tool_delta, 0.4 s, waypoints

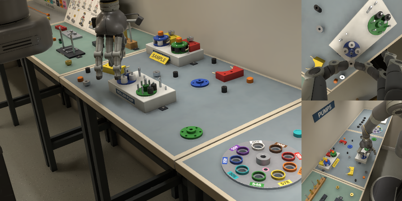R -157 494 1325, 0 100 0, -24 0 -97, 13, tips 0 -20 158, 30 95 176, 0 16 160, -30 95 176. Base. Camera 602, -4 44 90, 100 10 0

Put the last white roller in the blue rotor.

R501500504500500500487t500507496i500500500m500489494r500500500 B500500500
